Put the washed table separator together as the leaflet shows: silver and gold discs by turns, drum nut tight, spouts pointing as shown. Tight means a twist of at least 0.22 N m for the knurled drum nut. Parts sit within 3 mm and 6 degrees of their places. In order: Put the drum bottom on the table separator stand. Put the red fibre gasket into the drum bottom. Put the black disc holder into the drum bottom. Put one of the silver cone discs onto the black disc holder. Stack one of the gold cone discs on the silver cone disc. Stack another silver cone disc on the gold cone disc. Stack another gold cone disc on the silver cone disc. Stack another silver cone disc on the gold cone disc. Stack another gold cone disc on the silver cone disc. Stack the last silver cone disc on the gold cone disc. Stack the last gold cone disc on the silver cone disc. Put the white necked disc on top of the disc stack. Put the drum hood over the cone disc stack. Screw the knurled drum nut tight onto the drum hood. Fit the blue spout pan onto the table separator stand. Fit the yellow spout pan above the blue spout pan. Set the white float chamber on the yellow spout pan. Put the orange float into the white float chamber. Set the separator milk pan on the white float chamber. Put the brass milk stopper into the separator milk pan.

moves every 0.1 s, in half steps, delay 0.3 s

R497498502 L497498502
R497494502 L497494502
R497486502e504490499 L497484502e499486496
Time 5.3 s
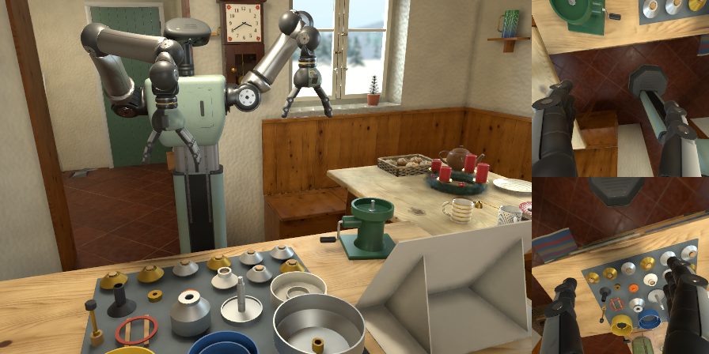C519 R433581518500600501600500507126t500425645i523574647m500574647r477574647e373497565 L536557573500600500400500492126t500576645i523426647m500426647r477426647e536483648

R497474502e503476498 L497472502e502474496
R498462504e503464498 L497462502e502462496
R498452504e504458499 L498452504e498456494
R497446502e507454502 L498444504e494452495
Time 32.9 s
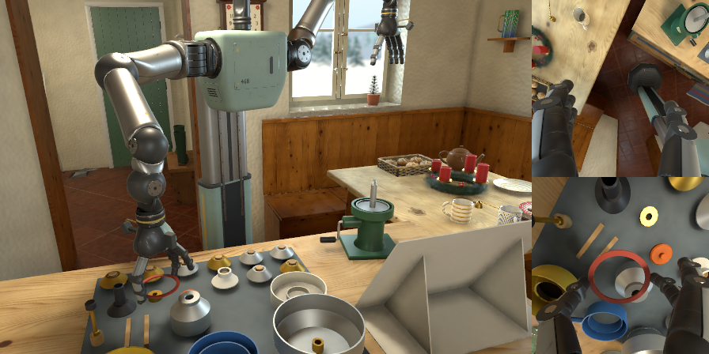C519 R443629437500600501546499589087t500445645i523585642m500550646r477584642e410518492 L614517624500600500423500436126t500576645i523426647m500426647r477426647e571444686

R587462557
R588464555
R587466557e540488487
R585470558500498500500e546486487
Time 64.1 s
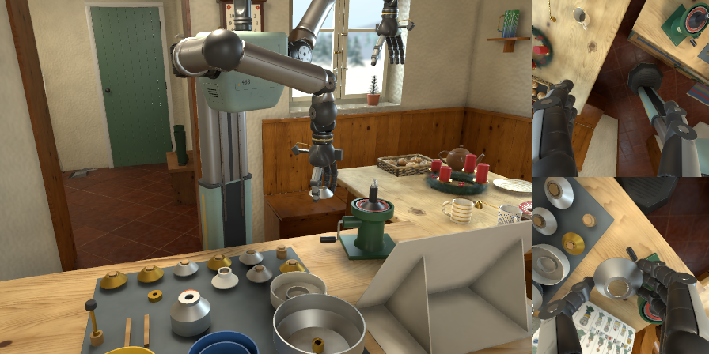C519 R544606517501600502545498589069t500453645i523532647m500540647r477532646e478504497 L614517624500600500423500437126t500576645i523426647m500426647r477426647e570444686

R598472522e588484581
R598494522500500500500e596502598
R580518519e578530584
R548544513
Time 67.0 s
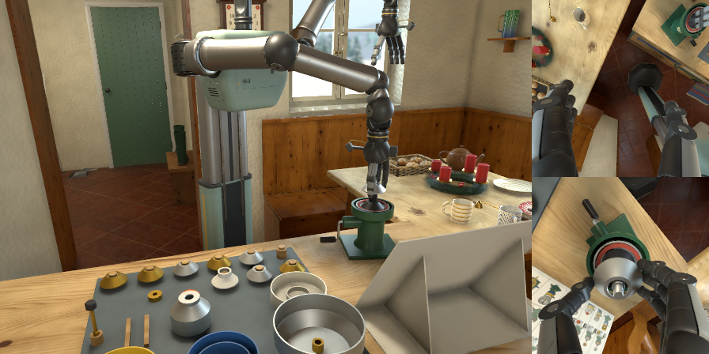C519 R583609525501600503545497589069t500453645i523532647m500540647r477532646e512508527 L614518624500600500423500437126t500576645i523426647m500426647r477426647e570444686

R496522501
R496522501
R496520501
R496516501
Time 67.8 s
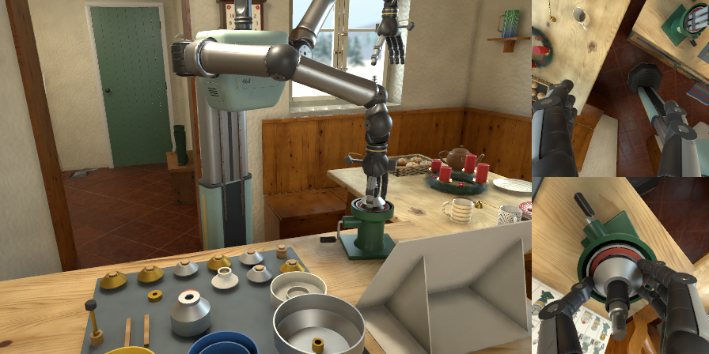C519 R583618525502600503545497589069t500453645i523532647m500540647r477532646e512515528 L614518624500600500423500437126t500576645i523426647m500426647r477426647e570444686

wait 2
Rt500504500i500498500m500499500r500498500
R496496501t500501500i500499500r500499500
Rt500499500i500501500m500501500r500501500
R496494501
R496478501t500499500i500501500m500502500r500501500
R488460501t500499500i500501500r500501500
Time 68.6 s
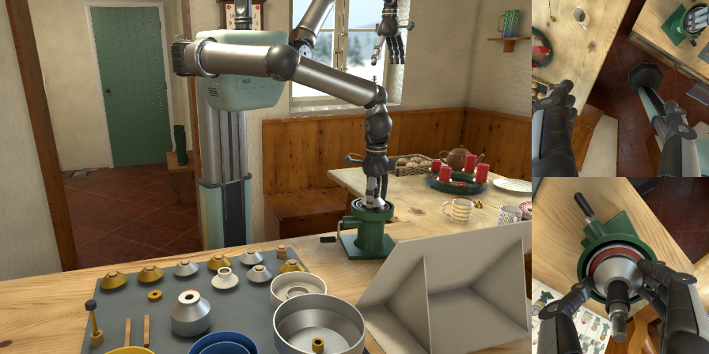C519 R583618525502600503545497589069t500453645i523533647m500540647r477532647e512515528 L614518624500600500423500437126t500576645i523426647m500426647r477426647e570444686

R464450503500502500500t500497500i500503500m500504500r500503500
R435450507t500493500i500509500m500507500r500509500
R409468507500504500500i500513500m500507500r500513500
R398492506500504500500t500496500i500512500r500513500
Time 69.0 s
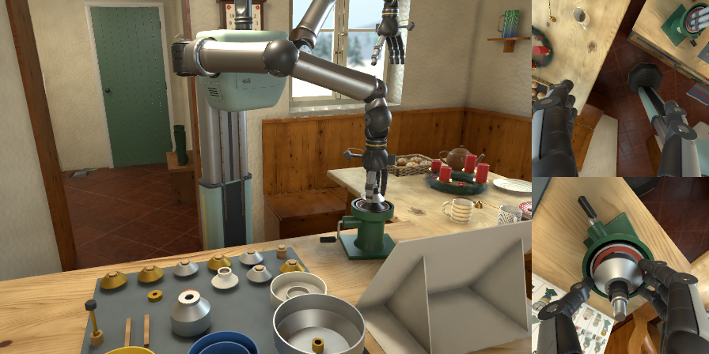C519 R582613525502600503545497589072t500451645i523534647m500541647r477534647e511512526 L614518624500600500423500437126t500576645i523426647m500426647r477426647e570444686

R394506494501506502500t500499500i500508500r500508500e429492438
R399510477500506503500t500502500
R409512457500508503500t500503500
R418512440501508502500t500503500
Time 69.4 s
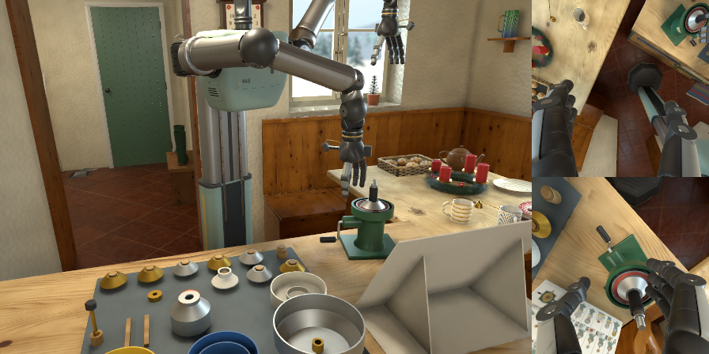C519 R562608527502600502548497588085t500446645i523546647m500548647r477547647e497505510 L614517624500600500423500437126t500576645i523426647m500426647r477426647e570444686

R427512425500508500500
R435514416500508500500e440500471
R439526418501508502500t500501500
R442540426500506500500
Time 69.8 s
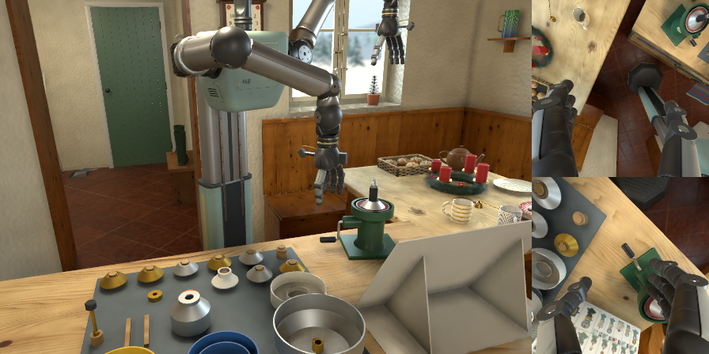C519 R544611516502600502553497585083t500448645i523549647m500549647r477548647e480505498 L614518624499600500423500437126t500576645i523426647m500426647r477426647e570444686

R441556434498506501500
R446566440498508501500
R450574452500508500500
R453578463500506500500
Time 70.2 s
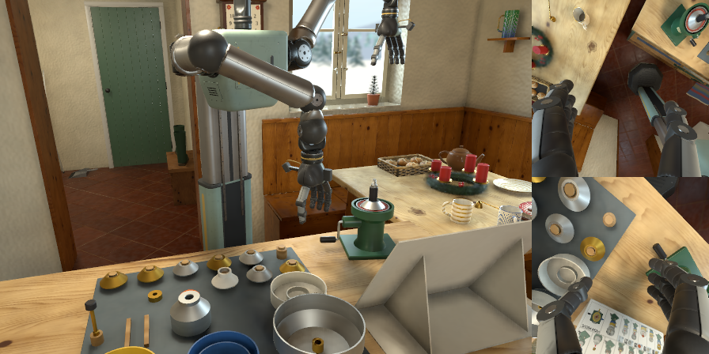C519 R531618498501600502557498582082t500449645i523549647m500549647r477548647e467507492 L614518624500600500423500437126t500576645i523426647m500426647r477426647e571444686

R463564475497504500500e492534499
R472550484497504500500e496524501
R484528492
R490518497
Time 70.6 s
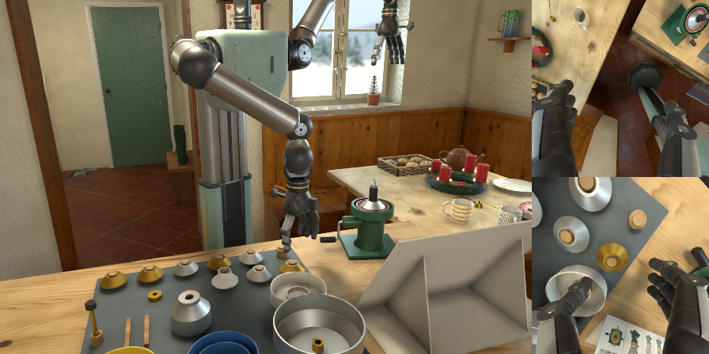C519 R521634489500600502561498579082t500449645i523549647m500549647r477548647e461516490 L614518624500600500423500437126t500576645i523426647m500426647r477426647e571444686

R494506499
R497500500
hold
hold
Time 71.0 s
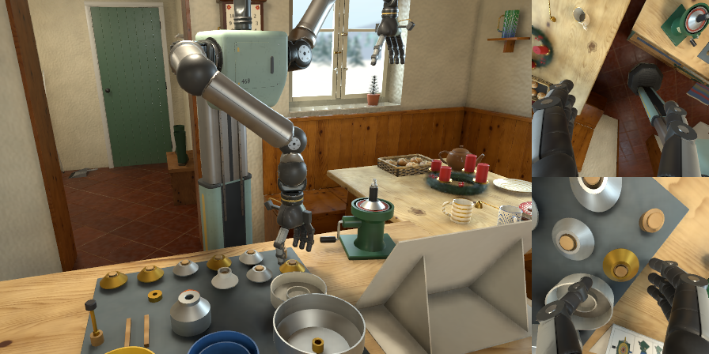C519 R518641487501600501562499578082t500449645i523549647m500549647r477548647e460520490 L614517624500600500423500437126t500576645i523426647m500426647r477426647e571444686

hold
hold
hold
R500498503
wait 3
R499520506502500499500
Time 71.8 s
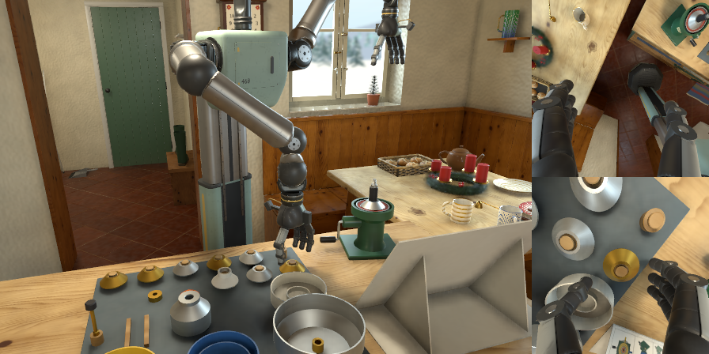C519 R518641487501600501563499578082t500449645i523549647m500549647r477548647e460520490 L614518624500600500423500437126t500576645i523426647m500426647r477426647e571444686

R501542507
R499550506
R500544503
R498532501
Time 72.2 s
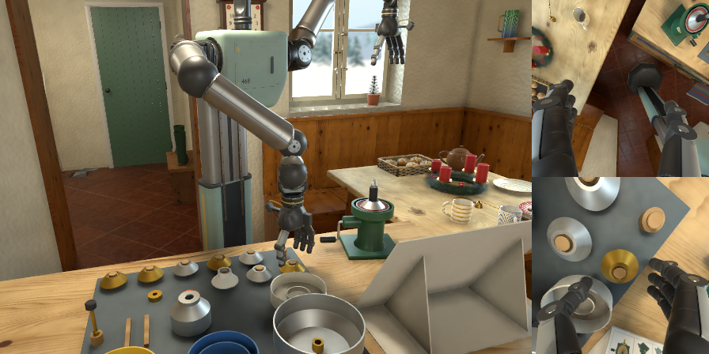C519 R518644487501600502563498578082t500449645i523549647m500549647r477548647e460521491 L614518624500600500423500437126t500576645i523426647m500426647r477426647e571444686

R498518501
R498504501
hold
hold
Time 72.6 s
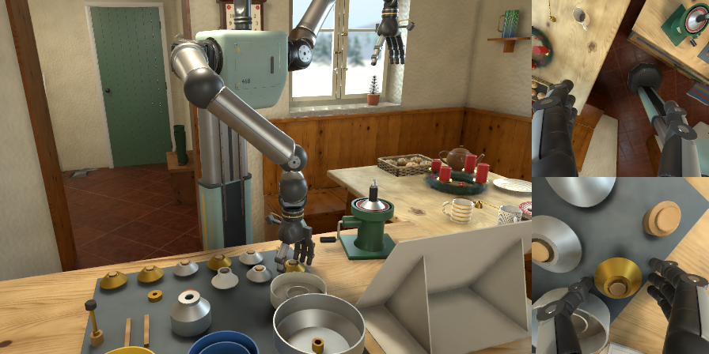C519 R519652488501600502562498578082t500449645i523549647m500549647r477548647e463528492 L614518624500600500423500437126t500576645i523426647m500426647r477426647e571444686

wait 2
Rt500504500i500497500m500497500r500497500
Rt500505500i500496500m500495500r500495500
Rt500505500i500496500
Ri500495500m500495500r500495500
Ri500495500m500495500r500495500
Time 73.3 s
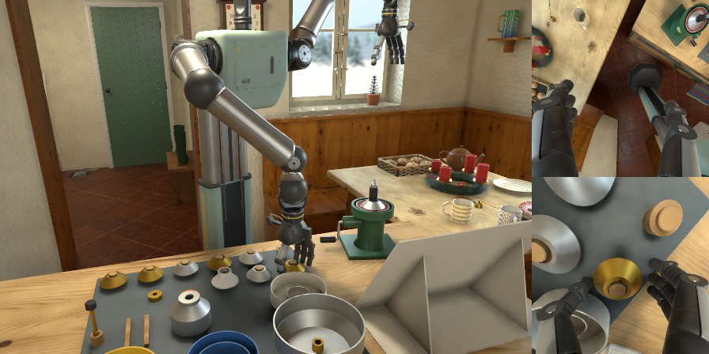C519 R519653488501600502562498578081t500449645i523548647m500548647r477548647e463529492 L614518624500600500423500437126t500576645i523426647m500426647r477426647e571444686

Rt500502500i500495500m500495500r500495500
Rt500503500i500495500m500495500r500495500
Rt500499500i500495500m500499500r500495500
Ri500495500m500501500r500495500
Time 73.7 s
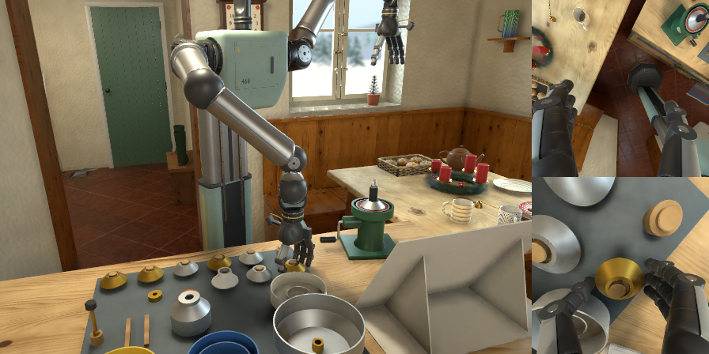C519 R519653488501600502562498578071t500454645i523543647m500542647r477542647e463529492 L614518624500600500423500437126t500576645i523426647m500426647r477426647e571444686

Ri500495500r500495500
Ri500495500r500495500
Rt500501500i500495500r500495500
Rt500501500i500495500r500499500
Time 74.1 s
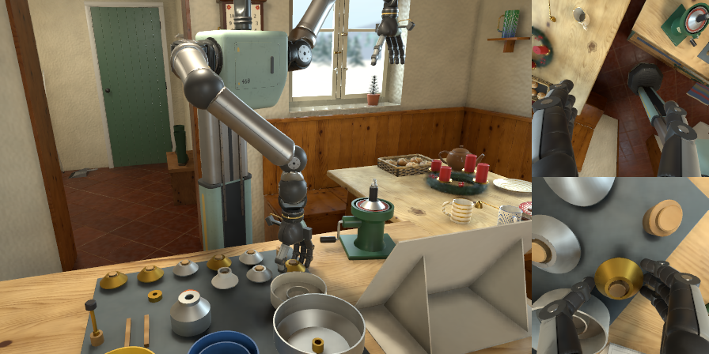C519 R519653488501600502562498578071t500453645i523536647m500541647r477536647e463529492 L614518624500600500423500437126t500576645i523426647m500426647r477426647e571444686

Ri500499500r500499500
Rt500505500i500499499m500498500r500498499
Rt500506500r500497499
Ri500498499m500497500
Ri500497500
Rr500496500
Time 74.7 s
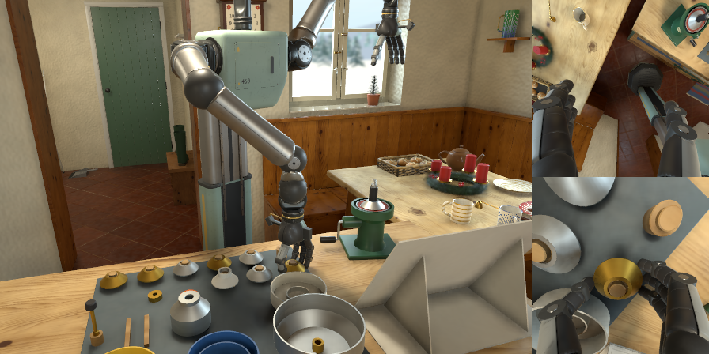C519 R519653488501600502562498578070t500453645i523533647m500541647r477533647e463529492 L614518624500600500423500437126t500576645i523426647m500426647r477426647e571444686

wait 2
R497480500
R498456501
R504430505e493454491
R509414508e494442492
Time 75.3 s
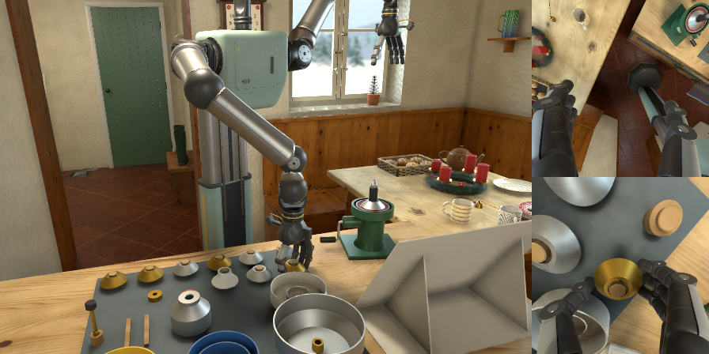C519 R518652488501600502562498578069t500454645i523533647m500540647r477533647e463529492 L614518624500600500423500437126t500576645i523426647m500426647r477426647e571444686

R525404516
R537406525
R549412530
R557418534
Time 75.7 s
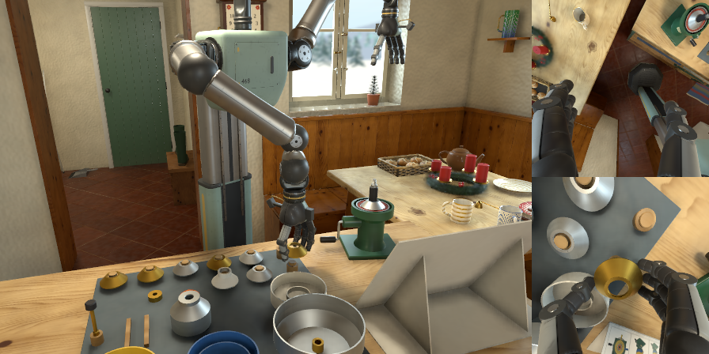C519 R520637489501600501563498578069t500454645i523533647m500540647r477533647e460520490 L614517624500600500423500437126t500576645i523426647m500426647r477426647e571444686

R561424539
R563426539e556460523
R565430541
R567434541
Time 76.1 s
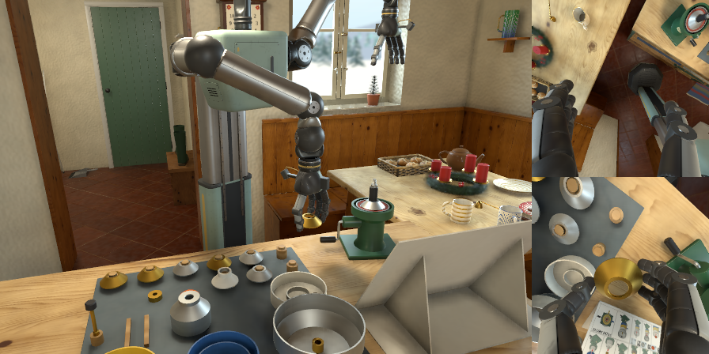C519 R532618496501600502562498578069t500454645i523533647m500540647r477533647e465510491 L614518624500600500423500437126t500576645i523426647m500426647r477426647e571444686

R570436545
R573438545
R574446546
R578452548e577470560
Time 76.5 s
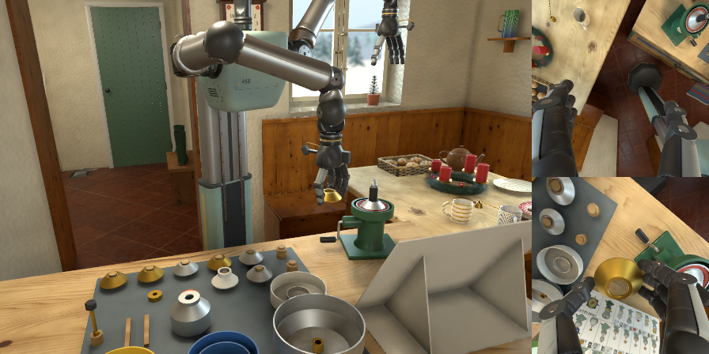C519 R547603504501600502562498578069t500454645i523533647m500540647r477533647e477502497 L614518624500600500423500437126t500576645i523426647m500426647r477426647e570444686

R580464552e581470572
R583478552e584488579
R579506550500500500500
R571532543
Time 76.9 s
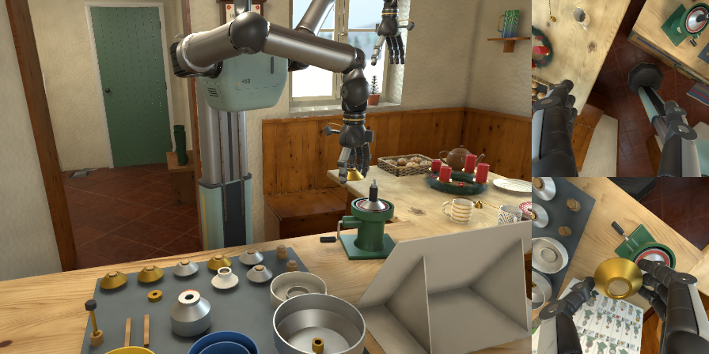C519 R565592514501600502562498578069t500454645i523533647m500540647r477533647e491496507 L614518624500600500423500437126t500576645i523426647m500426647r477426647e570444686

R544550527
R519556511
R500552500
R494542499
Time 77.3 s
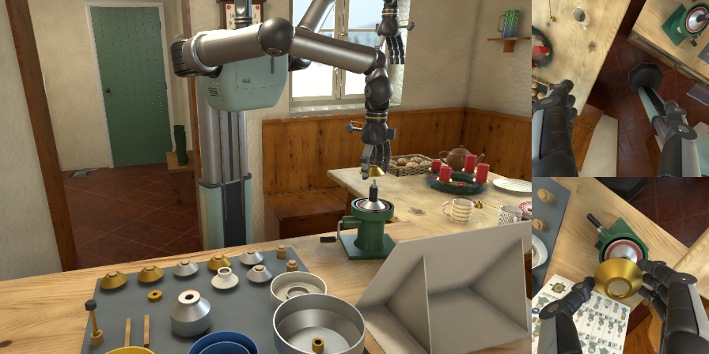C519 R582596525500600502562499578069t500454645i523533647m500540647r477533647e508498524 L615518624500600500423500437126t500576645i523426647m500426647r477426647e570444686

R494526499
R496510501
R497502502
hold
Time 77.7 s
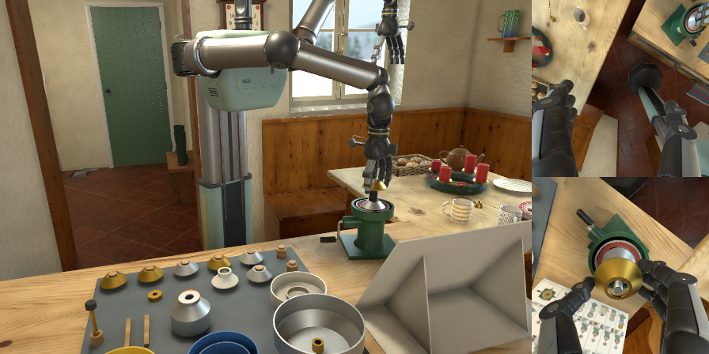C519 R583606525500600502562498578069t500454645i523533647m500540647r477533647e512507527 L614517624500600500423500437126t500576645i523426647m500426647r477426647e570444686

hold
hold
hold
hold
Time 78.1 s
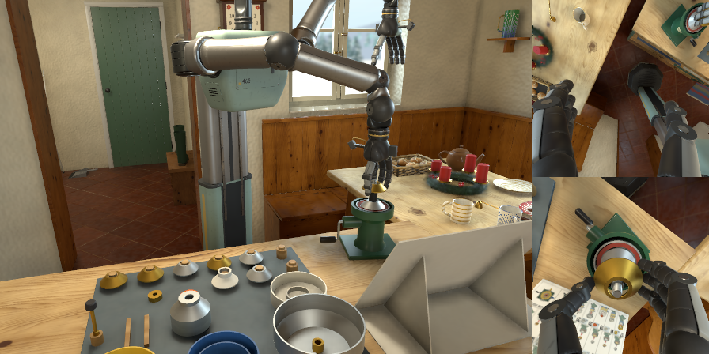C519 R583607525500600501562499578069t500454645i523533647m500540647r477533647e512508527 L614518624500600500423500436126t500576645i523426647m500426647r477426647e570444686

hold
R494498502
hold
R494498499
hold
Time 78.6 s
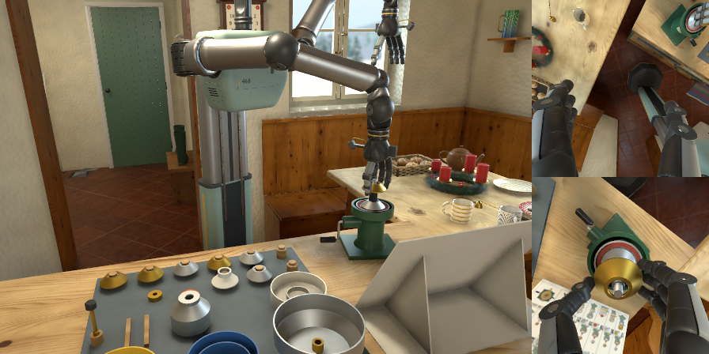C519 R583607525501600502562498578069t500454645i523533647m500540647r477533647e512508527 L614518624500600500423500437126t500576645i523426647m500426647r477426647e570444686

hold
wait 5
R497506500498500497500
R497516500495500496500
R496520501
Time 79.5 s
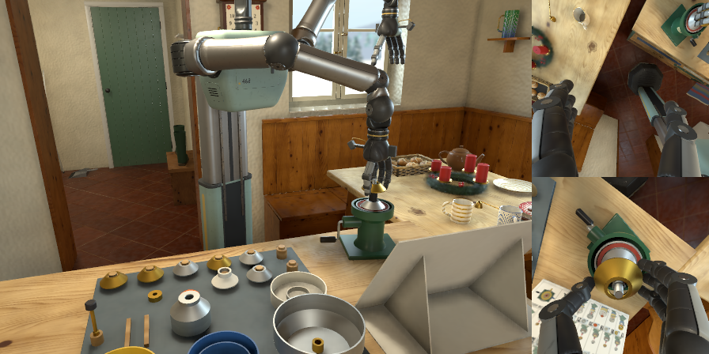C519 R583607525501600502562498578069t500454645i523533647m500540647r477533647e512508527 L614518624500600500423500437126t500576645i523426647m500426647r477426647e570444686

R496520501
R497520500
R496524501
R496524501
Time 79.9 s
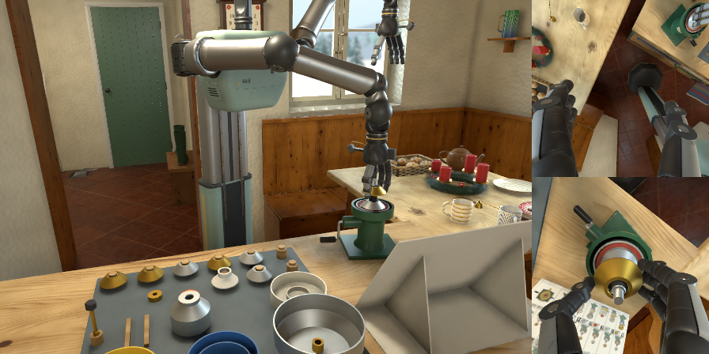C519 R583610525502600499562499578069t500454645i523533647m500540647r477533647e512509527 L614518624500600500423500437126t500576645i523426647m500426647r477426647e570444686

R496522501
R494516499
R494508499
R497502500
